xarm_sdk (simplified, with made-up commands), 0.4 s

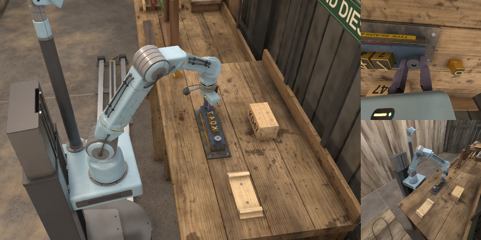R 526 102 66, 0 1 -100, -15 99 0, 25. Base. Camera 82 -1012 1084, 21 70 -68, 96 -28 0
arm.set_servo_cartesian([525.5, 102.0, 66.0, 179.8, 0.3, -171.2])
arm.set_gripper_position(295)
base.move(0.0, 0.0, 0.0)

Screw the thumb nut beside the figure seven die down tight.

arm.set_servo_cartesian([534.2, 99.9, 66.0, 179.6, 0.4, -206.2])
arm.set_gripper_position(2)
